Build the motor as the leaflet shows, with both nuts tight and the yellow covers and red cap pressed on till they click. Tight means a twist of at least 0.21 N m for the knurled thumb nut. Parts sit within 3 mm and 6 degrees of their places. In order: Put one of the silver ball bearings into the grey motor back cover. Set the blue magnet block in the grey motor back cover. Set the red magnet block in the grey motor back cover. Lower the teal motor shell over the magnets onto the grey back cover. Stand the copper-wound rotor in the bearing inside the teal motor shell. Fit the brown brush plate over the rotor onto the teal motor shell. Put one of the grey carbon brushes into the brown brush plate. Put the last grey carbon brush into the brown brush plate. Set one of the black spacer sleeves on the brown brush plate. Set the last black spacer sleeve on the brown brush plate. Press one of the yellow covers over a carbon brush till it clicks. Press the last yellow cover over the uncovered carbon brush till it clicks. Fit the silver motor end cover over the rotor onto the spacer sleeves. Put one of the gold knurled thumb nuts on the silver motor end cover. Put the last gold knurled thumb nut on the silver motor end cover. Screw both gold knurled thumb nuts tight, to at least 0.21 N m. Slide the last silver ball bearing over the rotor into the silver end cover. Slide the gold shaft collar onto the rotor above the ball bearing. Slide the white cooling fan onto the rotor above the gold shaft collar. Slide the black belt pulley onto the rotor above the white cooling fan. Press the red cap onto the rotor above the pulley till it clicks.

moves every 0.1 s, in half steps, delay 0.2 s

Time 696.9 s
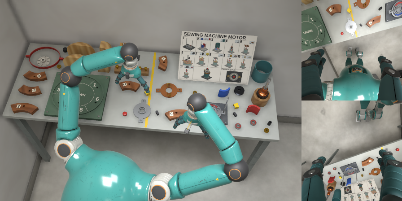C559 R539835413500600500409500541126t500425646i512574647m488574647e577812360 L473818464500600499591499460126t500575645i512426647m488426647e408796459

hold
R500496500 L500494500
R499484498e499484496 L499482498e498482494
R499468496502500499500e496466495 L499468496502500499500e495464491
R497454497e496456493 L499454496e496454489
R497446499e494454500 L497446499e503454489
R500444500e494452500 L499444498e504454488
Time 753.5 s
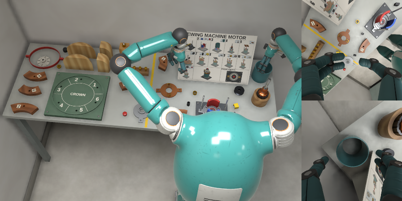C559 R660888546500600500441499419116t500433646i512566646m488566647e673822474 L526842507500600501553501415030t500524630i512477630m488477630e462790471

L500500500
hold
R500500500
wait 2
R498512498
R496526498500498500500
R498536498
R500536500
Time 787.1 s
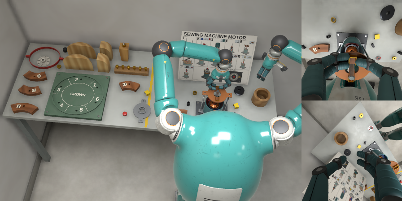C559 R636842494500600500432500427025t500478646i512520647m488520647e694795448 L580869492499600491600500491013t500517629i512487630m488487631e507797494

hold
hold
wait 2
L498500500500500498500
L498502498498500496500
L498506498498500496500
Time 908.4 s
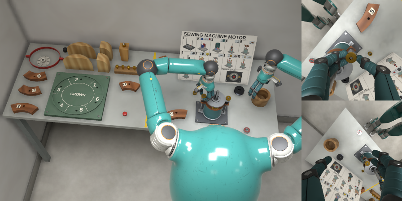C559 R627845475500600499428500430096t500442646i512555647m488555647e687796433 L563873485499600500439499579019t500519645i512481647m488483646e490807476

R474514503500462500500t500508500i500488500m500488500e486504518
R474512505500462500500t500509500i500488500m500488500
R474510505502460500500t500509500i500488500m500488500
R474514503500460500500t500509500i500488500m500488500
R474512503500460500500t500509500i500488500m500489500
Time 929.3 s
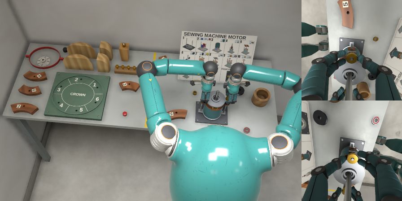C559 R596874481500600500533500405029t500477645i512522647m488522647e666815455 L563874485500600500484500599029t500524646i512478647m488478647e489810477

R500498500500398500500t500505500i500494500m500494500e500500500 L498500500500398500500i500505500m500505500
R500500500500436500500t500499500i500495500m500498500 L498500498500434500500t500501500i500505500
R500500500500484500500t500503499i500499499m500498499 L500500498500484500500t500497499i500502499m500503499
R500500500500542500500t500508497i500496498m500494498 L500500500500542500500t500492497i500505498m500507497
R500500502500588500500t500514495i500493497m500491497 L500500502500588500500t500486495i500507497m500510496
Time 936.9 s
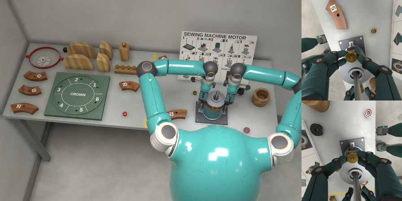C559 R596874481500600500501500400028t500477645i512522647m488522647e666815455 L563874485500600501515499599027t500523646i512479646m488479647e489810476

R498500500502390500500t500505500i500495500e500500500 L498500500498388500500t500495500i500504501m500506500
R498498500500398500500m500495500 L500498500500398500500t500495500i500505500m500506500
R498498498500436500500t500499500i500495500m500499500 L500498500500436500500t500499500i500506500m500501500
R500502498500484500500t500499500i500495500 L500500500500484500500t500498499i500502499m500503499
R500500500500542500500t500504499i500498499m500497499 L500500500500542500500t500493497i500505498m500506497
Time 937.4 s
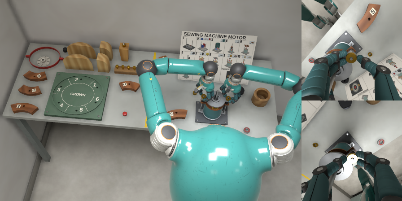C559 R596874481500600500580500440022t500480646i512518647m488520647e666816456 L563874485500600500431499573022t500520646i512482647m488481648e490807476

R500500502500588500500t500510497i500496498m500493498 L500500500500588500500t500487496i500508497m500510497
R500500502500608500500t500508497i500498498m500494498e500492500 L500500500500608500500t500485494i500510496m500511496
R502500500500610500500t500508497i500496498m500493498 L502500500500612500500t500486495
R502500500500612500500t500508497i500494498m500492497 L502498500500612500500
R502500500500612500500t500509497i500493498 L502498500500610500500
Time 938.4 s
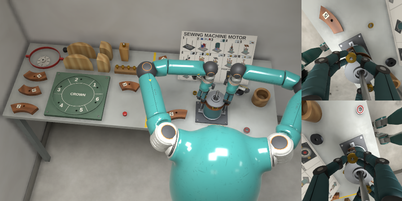C559 R596874481500600500439500421020t500481645i512517646m488518647e666814455 L563874485500600501574500568019t500519645i512483646m488483647e490811477

R500498500500514500500t500499500i500501500m500501500 L500498500500514500500t500501500i500499500m500499500
R500500502500458500500t500498500i500502500m500502500 L500500500500458500500t500502500i500498500m500498500
R500500502500412500500t500497500i500503500m500503500e500500500 L500500500500412500500t500503500i500497500m500497500
R500500500500392500500 L500500500500392500500t500503500i500497500m500497500
R500500500500390500500 L498500502500390500500
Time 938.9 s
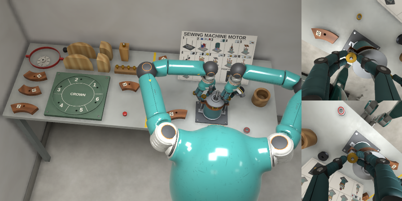C559 R596874481501600500427500432023t500480645i512520647m488520647e666814455 L563874485500600501583500555023t500521646i512481647m488481647e490811477

R498500500500390500500i500501500m500501500 L498500502500390500500i500498500e500488498
R498500500500388500500t500499500 L498500500500388500500
R498500498500388500500i500501500 L498500500500388500500
R500502498498388500500t500504500i500496500m500495500e498500502 L498500500500388500500t500495500i500505500m500506500
R500500500500388500500t500505500i500495500 L498498500500388500500t500494500
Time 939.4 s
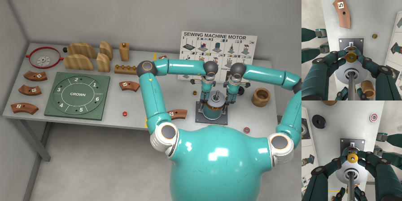C559 R596874481500600500511500401028t500477646i512521646m488522647e666815455 L563874485500600501505499600028t500524646i512478647m488478647e490809476

R500498500500398500500t500505500m500495500 L500500498500396500500t500494500i500506500m500506500e500488498
R500498498500436500500t500501500i500495500m500499500 L500500498500436500500t500498499i500501499m500503499
R500500500500484500500t500504498i500498499m500497499 L500500500500486500500t500494498i500504499m500506498
R500502500500542500500t500509497i500495498m500494498 L500500500500542500500t500489495i500507497m500509496
R500500500500588500500t500514495i500492497m500490497 L502500500500588500500t500486494i500510496m500512495
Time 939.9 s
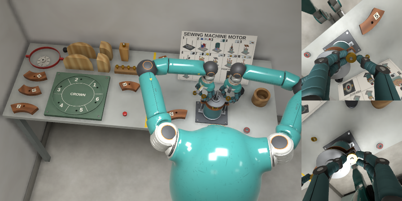C559 R596874481500600500585500448022t500479646i512517647m488519647e666816455 L562874485499600500425499566021t500520646i512482647m488482648e490807476

R500500500500608500500i500492497m500490496 L502500500500608500500m500511496
R500498500500610500500t500513495i500491497m500489496e500490500 L502498500500610500500
R500498500500610500500 L502498500500610500500i500509497
R500498500502612500500 L502498500500612500500
R500498500502612500500 L502498500500612500500e500500500
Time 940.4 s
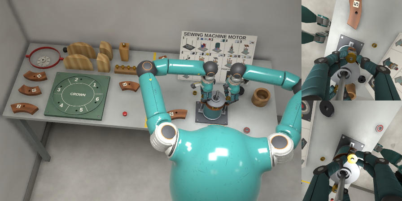C559 R596874481500600500528500404019t500482645i512517646m488518647e666815455 L563874485499600501488499599019t500519645i512483646m488483647e490810477

R500498500500612500500 L502498498500612500500
R500498500500612500500e498490500 L502498498500612500500
R500498500500604500500 L502498498500604500500
R500498502500566500500 L502498498500566500500
R500498502500524500500 L500498498500524500500
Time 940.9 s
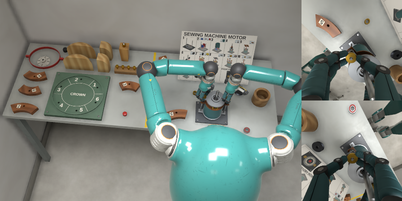C559 R596874480501600500424500435019t500482645i512517646m488518647e666813455 L563874485500600500586500552019t500518645i512483646m488483647e490812477

hold
hold
Rt500510497i500493498m500492498 Lt500490497i500507498m500508498
R500498502502490500500t500503499i500498499m500497499 L500498498500490500500t500497499i500502499m500503499
R500498502502452500500t500499500i500501500m500501500 L500498500500452500500t500501500i500499500m500499500
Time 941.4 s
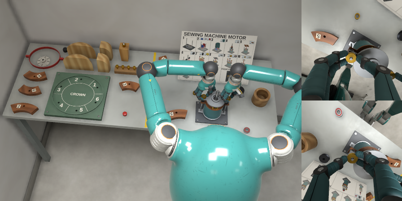C559 R596874480501600499413500451019t500482645i512517646m488518647e666813455 L563874485500600501594500533019t500519645i512483646m488483647e490812477

R500500502500412500500t500498500i500502500m500502500 L500498500500412500500t500502500i500498500m500498500
R498500502500394500500t500497500i500503500m500503500e498502500 L500500500500392500500t500503500i500497500m500497500
R498500502500388500500t500497500m500503500 L498500500500388500500t500503500i500497500
R500500500500388500500 L498500500500388500500e500488498
R500502498498388500500 L498502500500388500500m500498500
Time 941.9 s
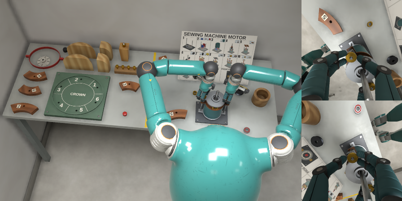C559 R596874481500600500470500404026t500478646i512521647m488521647e666814455 L563874485500600501545499589026t500522646i512479646m488480647e490811477

R500500498500390500500i500501500 L498500500500388500500i500499500
R498500500500390500500t500505500i500495500m500495500e500500502 L498500500500390498500t500495500i500504500m500506500
R498498500500390500500m500494500 L498498500500390498500i500505500e498488498
R500498500500396500500t500506500i500495500m500494500 L498500500500398500500t500495500i500505500m500506499
R500498498500434500500t500501499i500499499m500499499 L500498500500436500500t500500499i500505500m500502499
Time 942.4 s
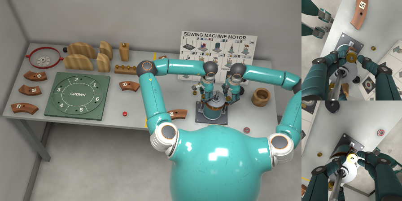C559 R596875481500600500559500420024t500479646i512520647m488520647e666815455 L563874485500600500455500589024t500521646i512480647m488481647e489809476

R500502500500484500500t500506497i500495498m500496498 L500500500498484500500t500497498i500502499m500505498
R500500500500542500500t500511495i500492497m500493497 L500500500500542500500t500491497i500504498m500508497
R500498500500588500500t500514495i500490497m500490497 L500500500500588500500t500486496i500507497m500511497
R502498500500608500500 L502498500500608500500t500490497i500506498m500509497
R502498500500610500500e500490500 L502498500500610500500i500507498
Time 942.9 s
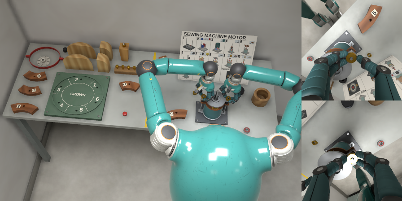C559 R596875481500600500564500423019t500481645i512517646m488518646e666816456 L563874485500600500450500587019t500519645i512483646m488483647e489809476

R502498500500612500500 L502500500500612500500t500490497
R502498500500612500500 L502500500502612500500m500509497e502502500
R500498500500612500500 L502498498502612500500t500490496
R500498500500612498500 L502498498500612500500
R500500500500612498500 L502500498500612500500
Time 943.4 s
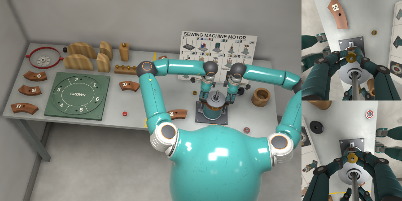C559 R596874481500600500466500406019t500482645i512517647m488518647e666814455 L563874485500600501549499587019t500519646i512483646m488483647e489810477

R500498500502604500500e500490498 L502498498500604500500t500488496i500508497m500510497
R500498500502566500500 L500498498500566500500t500487495i500509496m500511496
R500498500500524500500
L500498500500504500500
Li500509497
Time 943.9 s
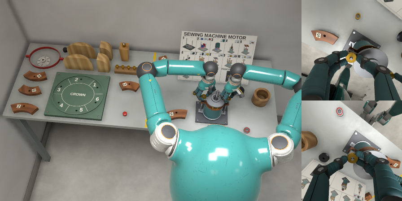C559 R596875480501600499413500450019t500482645i512517647m488518647e666813455 L563874485500600500594500534019t500519645i512483646m488483647e490812477

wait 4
L500496498
hold
hold
Rt500509497i500493497m500492497 Lt500490497i500507498m500508498
R500498502502492500500t500503499i500497499m500497499 L500496498500492500500t500497499i500502499m500503499
R500498502500454500500t500499500i500501500m500501500 L500496500500452500500t500501500i500499500m500499500
R500498502500412500500t500498500i500502500m500502500 L500498500500412500500t500502500i500498500m500498500
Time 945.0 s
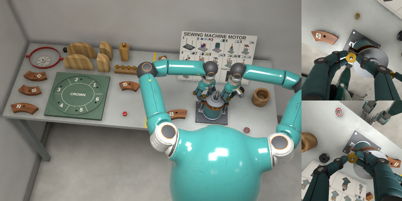C559 R596874481501600500414500449020t500481645i512518647m488518647e666813455 L563874485500600500593500536020t500519646i512483646m488483647e489812477

R498500500500392500500t500497500i500503500m500503500 L500498500500394500500t500503500i500497500m500497500
R500502500500388500500t500497500m500503500e500502502 L498500500500390500500i500497500m500497500e500488500
R500502500500388500500 L498502500500388500500
R500500498500388500500i500501500 L498500500500388500500m500497499
R498498498500388500500t500499500 L498498500500388500500i500499500m500499499
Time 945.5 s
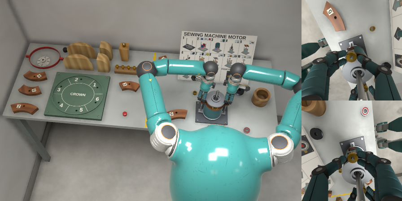C559 R596875481500600500491500400027t500478645i512522647m488522647e666815455 L563874485500600501526500597027t500523646i512479646m488479647e490810477

R498500498498390500500t500504500i500495500m500495500 L498500500500388500500t500495499i500504500m500506499
R498500500500388500500t500505500i500494500m500494500e498500500 L500500500500388500500t500494500m500505500e500488498
R500500500500398500500t500505500i500494500m500494500 L500500500500398500500i500505500m500505500
R500498498500436500500t500501500i500498500m500498500 L500500498500436500500t500501500i500505500m500499500
R500500500500484500500t500505498i500496498m500495498 L500502498500484498500t500496498i500502499m500503499
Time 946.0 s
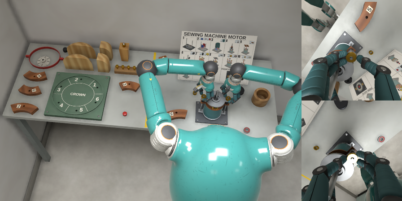C559 R596874481500600500580500440022t500480646i512518647m488519648e666816455 L563874485499600501431499572022t500520646i512481647m488481647e490807476

R500500500500542500500t500511496i500492497m500492497 L500500500500542500500t500491496i500505498m500507498
R500500500500588500500t500512495m500491496 L500500500500588500500t500486495i500506497m500509497
R500498500500608500500t500510496m500492497e500490500 L502500500500608500500t500490497i500506498m500507498
R500498500500610500500 L502500500500610500500t500490497
R502498500502612500500t500509497 L502498498500612500500t500490496i500506498
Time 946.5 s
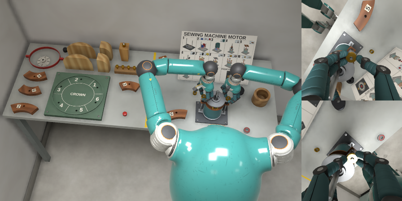C559 R596875481500600500547500412019t500481645i512517647m488518647e666816456 L563874485500600500468499595019t500519645i512483646m488483646e489809476

R502498500502612500500 L502498498500612500500t500489496i500507498m500507498e502500500
R500498500500612500500 L502500498500612500500t500487495i500508497m500508497
R500498500500612500500 L502498498500612500500m500509497
R502498500500612500500t500510496i500492497e500490500 L502500498500612500500
R502498500500604500500t500511496i500491497m500490497 L502500498500604500500t500487495
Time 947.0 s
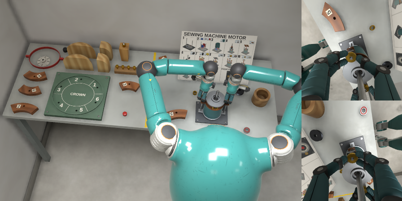C559 R596875481500600500447500415019t500481645i512517647m488518647e666815455 L563874485500600500566500575019t500519645i512483646m488483646e490811477

R500498502500566500500t500510496i500492497m500491497 L500498498500566500500
R500498502500524500500t500511496i500492497m500490497 L500498498500524500500
Rt500512496i500491497m500489496
Ri500490497m500488496
Rt500509497i500493498m500491497 Lt500490497i500507498m500506498
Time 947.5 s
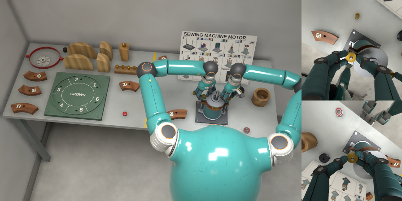C559 R596874480501600499413500451019t500482645i512517647m488518647e666814455 L563874485500600500594500534019t500518645i512482646m488483646e489812477

Rt500503499i500497499m500497499 Lt500497499i500502499m500502499
R500498502500492500500t500499500i500501500m500501500 L500498500500492500500t500501500i500499500m500499500
R500500502500458500500t500498500i500502500m500502500 L500500500500458500500t500502500i500498500m500498500
R498500502500422500500t500497500i500503500m500503500 L500500500500422500500t500503500i500497500m500497500
R498500500500404500500t500497500m500503500e500500500 L498500500500404500500e500488498
R500500500500400500500i500502500 L498500502500400500500i500498500m500498500
R500500500500400500500 L498500502500400500500i500499500m500498500
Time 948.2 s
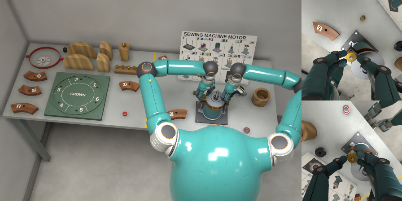C559 R596874481501600499432500427024t500479645i512520647m488520647e666814456 L563874485500600500580500560024t500521646i512480646m488481646e489812477

R498500500500400500500t500499500 L500500500500400500500t500501500
R498500500500400500500i500501499 L498500500500400500500
R500500498500408500500e500500500 L498500500500408500500i500499500m500499500
R500500498500442500500 L500500500500442500500
L500498500
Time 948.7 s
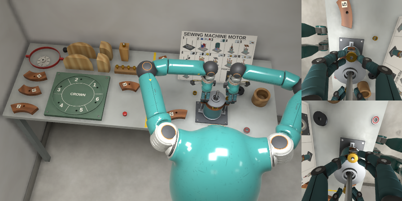C559 R596874481500600500527500404028t500477645i512522647m488523647e666815456 L563874485500600500489499599028t500523646i512478646m488478646e489810477

hold
hold
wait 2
L500502500
hold
hold
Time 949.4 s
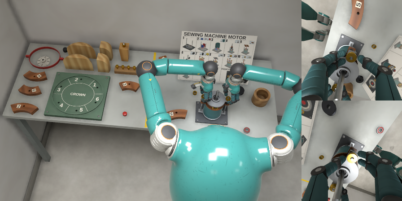C559 R596874481500600500543500410029t500477645i512522646m488523647e666815456 L563874485500600501473499596029t500523646i512477646m488478646e489809477

hold
Rt500505500i500496500m500494499 Lt500495500i500505500m500505500
hold
Rt500505500i500496500m500494499 Lt500495500
Rt500499500i500496500m500498500 Lt500500499i500505500m500505500
R500500500i500496501m500499500 Lt500498499i500501500m500501500
Ri500499501 Lt500486495i500509497m500509497
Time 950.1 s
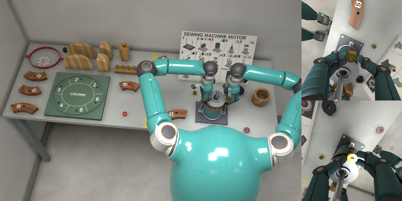C559 R596874481500600500543500410022t500480646i512518646m488519647e666815456 L563874485500600501473499596022t500520646i512482647m488481647e489809477

Rt500514495i500493497m500491497 Lt500473488i500518492m500518492
Rt500524490i500485493m500483493 Lt500466481i500524488m500525488
Rt500522491 Lt500468482i500524489
Rt500523490i500483493m500481493
Rt500525488i500481492m500479491 Lm500525489
Rt500528485i500478490m500476489
Rt500530483i500476489m500474488
R502500500498510500500 L502498498500508500500
R502500500498528500500 L502500498500526500500
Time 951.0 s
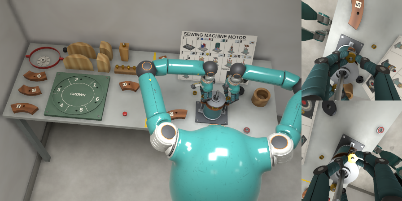C559 R596874481500600500543500410017t500483645i512516646m488518646e666815456 L562874485500600500473499596017t500517645i512484646m488483646e489810477

R502500500500542500500t500529484 L504500498500538500500
R502500500500546500500 L504498498500542500500e502496500
R502500498498536500500 L502498498500544500500
R500502498498518500500m500472487 L502500498500544500500
Ri500479490m500477490 L502500498498534500500
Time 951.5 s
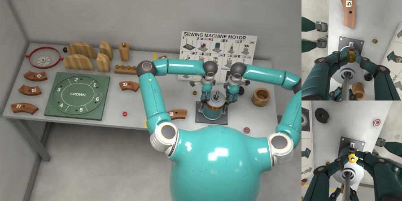C559 R596874481500600500512500401010t500489642i512514646m488516646e666815455 L563874485500600501504499600017t500517645i512484646m488483646e489810476

L502498498498518500500
L502500498500506500500
hold
hold
R498506500500520500500 L502498498500514500500
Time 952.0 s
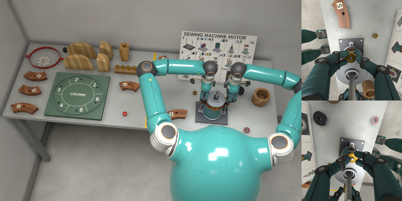C559 R596874481500600499510499401010t500489642i512514646m488516646e666815455 L563874485500600500519500598017t500517645i512484646m488483646e489810477

R498506500500538500500 L502498498500526500500
R498506500500544500500 L502500496500532500500
R498506500500540500500 L502500496500530500500
R498506500500526500500 L502498496500520500500
hold
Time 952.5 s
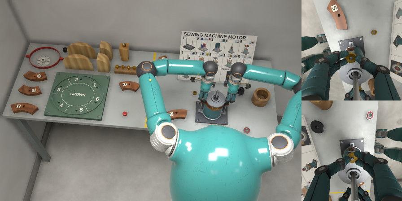C559 R596874481500600500485500401010t500489642i512514646m488516646e666815455 L563874485500600500535500594017t500517645i512484646m488483646e489810477

hold
R500504500t500523487i500480490
R500502500t500515492i500486493m500484493
Rt500499500i500500498m500497498
Rt500488504i500509501m500507501
Rt500486504i500511502m500508502
R500500502t500484504i500512502m500508501e500492498 L502500496
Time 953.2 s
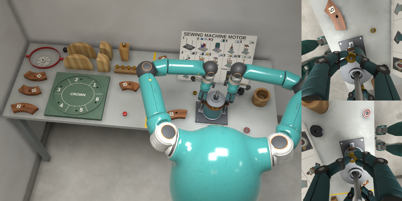C559 R596874481500600499478500403011t500488642i512514645m488517645e666815455 L563874485500600500539500592017t500517645i512484646m488483646e489811477

R500486500t500486503i500505501m500504501
R502464498t500494501i500503500m500503500
R512450497500504500500t500491500i500509500m500510500
R528440497500510500500t500486499i500516500m500517500
R553438492500522500500
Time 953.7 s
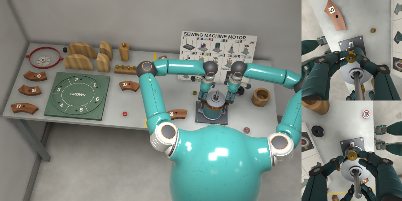C559 R596870481500600499477499403037t500471646i512525647m488525647e666812455 L563874485500600501539500592017t500517645i512484646m488483646e489810477

R575436488500534500500 Lt500469483m500525488
R589440486500542500500
R593444488500544500500e565466434
R589450488498542500500
R581454489498536500500
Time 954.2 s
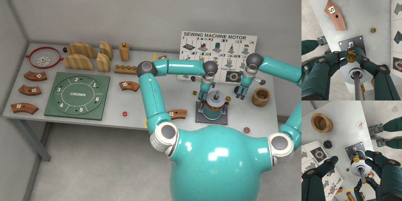C559 R615852478500600500450500413067t500457645i512541647m488541647e682801441 L563874485500600500539500592017t500517645i512484646m488483646e489811477

R561466491500526500500
R540478494500516500500
R520490496
hold
R500500500500500498500
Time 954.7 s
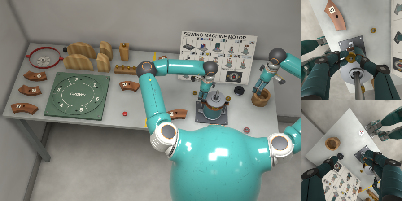C559 R631843476499600500430499428067t500457645i512541647m488541647e689798431 L563874485500600500539500592017t500517645i512484646m488483646e489811477

hold
Ri500501500
Rt500495502i500506501m500505501
Rt500485503i500516502m500516502
Rt500475502i500526501m500524501
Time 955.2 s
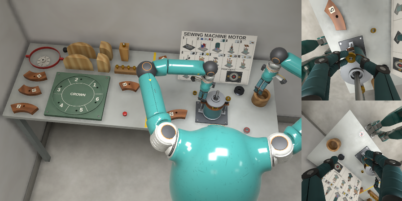C559 R632842476500600499430500429068t500457645i512541647m488541647e689798431 L563874485500600500539500592017t500517645i512484646m488483646e489811477

Rt500473498i500526498m500523499
Rt500483497i500518497m500518497
Rt500492498i500509498m500511498
hold
Rm500502500
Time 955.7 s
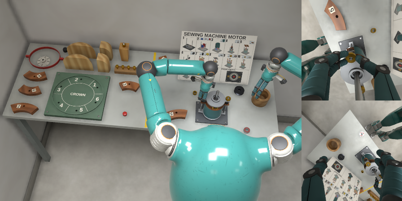C559 R632842476500600499430500429125t500428646i512570647m488568648e689798431 L563874485500600500539500592017t500517645i512484646m488483646e489811477

R500502498t500504500i500495500m500495500 Lt500476488i500517493m500520491
R499516494500496500500t500512500i500488500m500488500 L502500498t500491497i500506498m500507498
R499532488500492500500i500488500m500488500 L502500500t500501500i500499500m500499500
R496542482500490500500t500510500i500489500m500489500 Lt500502500i500498500m500498500
R496544482500488500500t500507500i500489500m500489500 Lt500503500i500498500m500497500
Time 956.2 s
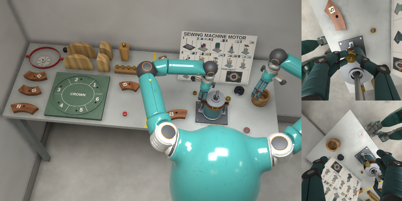C559 R632845475500600499431500427116t500433646i512566647m488566647e689799431 L563874485500600500540500592019t500518645i512483646m488483646e489811477

R496544484500486500500t500506500i500489500m500489500 L500500500500500500500t500503500i500497500m500496500
R496542484500486500500t500505499i500489500m500489500e507510493 L500498500t500504500i500496500m500495500
R496544482500486500500t500506499i500489498m500489498e507510493 L500484500i500495500
R496544482500484500500t500507500i500488494m500489494e509512493 L498468500i500497500
R496546484500484500500t500508500i500488489m500488489 L490458503
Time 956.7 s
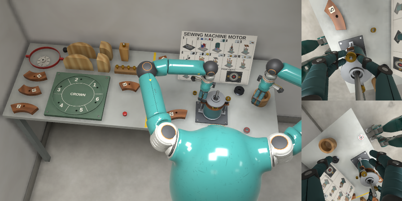C559 R630858470501600500442500419086t500445646i512547646m488547646e692803429 L563873485500600500540500592030t500524645i512478646m488477646e490810476

R494542485500484500500t500509499i500488486m500488486 L480450504
R494544483500484502500t500509495i500496493m500496493 L456446505
R496544484500484500500t500509491i500497494m500497494 L432444505
R496544484500484500500t500509488m500498497 L418446507
R494544483500484500500t500511490i500499499m500499499 L413450510
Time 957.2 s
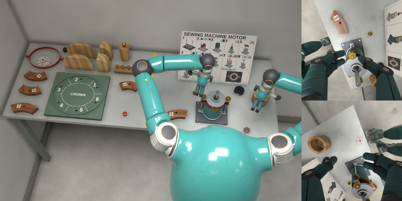C559 R629870465500600500455500411058t500459641i512533633m488533633e693808428 L554859486500600500540500592032t500525645i512476646m488476646e481803473

R494544485500484500500t500513498i500493498m500493498 L413454510
R496546484500484500500t500499500i500499500m500499500 L412454508e436476453
R496544484500484500500t500499497 L418460507
R496544484500484500500t500501498i500498499m500498499 L426464508
R496544484500486500500t500500497i500502500m500502500 L444474506
